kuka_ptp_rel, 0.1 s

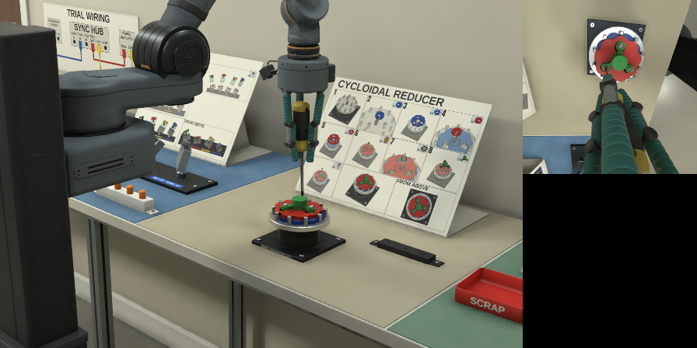R joints 18 -11 26 124 -9 35 25, 509 -90 185, 0 0 -100, -66 -75 0, 26. Torso joints 892. Base. Camera -650 -1079 655, 69 65 -32, 69 -72 1

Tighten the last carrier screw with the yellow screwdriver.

PTP_REL {A1 -2.02, A2 2.89, A3 0.12, A4 -0.24, A5 -0.16, A6 0.28, A7 11.70}
GRIP(0.0)
